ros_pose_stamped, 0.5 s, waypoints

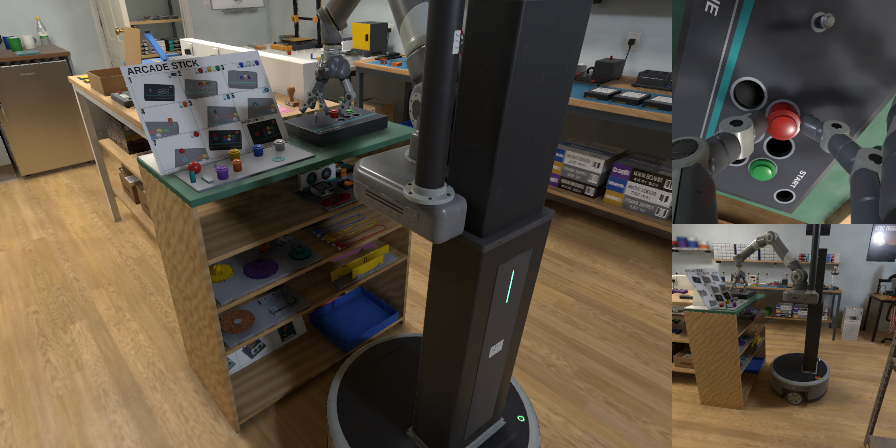R 666 -146 955, 0 0 -100, 87 49 0, 28, tips 0 -27 175, 30 104 173, 0 24 178, -30 100 174. Base. Camera -544 697 1335, 72 -50 -49, -58 -82 -2
pose: {position: {x: 0.6657, y: -0.1465, z: 0.9549}, orientation: {x: -0.505, y: -0.863, z: 0.001, w: 0.000}}
gripper: {position: 0.0285}
thumb: {thumb_x: 0.0000, thumb_y: -0.0275, thumb_z: 0.1755}
index: {index_x: 0.0303, index_y: 0.1043, index_z: 0.1726}
middle: {middle_x: 0.0000, middle_y: 0.0243, middle_z: 0.1781}
ring: {ring_x: -0.0303, ring_y: 0.1005, ring_z: 0.1738}
base: {forward: 0.0000, left: 0.0000, turn_left: 0.000}

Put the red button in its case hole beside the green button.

pose: {position: {x: 0.6659, y: -0.1465, z: 0.9513}, orientation: {x: -0.501, y: -0.865, z: 0.001, w: 0.000}}
gripper: {position: 0.0137}
thumb: {thumb_x: 0.0000, thumb_y: -0.0265, thumb_z: 0.1755}
index: {index_x: 0.0303, index_y: 0.1054, index_z: 0.1724}
middle: {middle_x: 0.0000, middle_y: 0.0213, middle_z: 0.1776}
ring: {ring_x: -0.0303, ring_y: 0.0965, ring_z: 0.1753}
base: {forward: 0.0001, left: 0.0000, turn_left: 0.000}
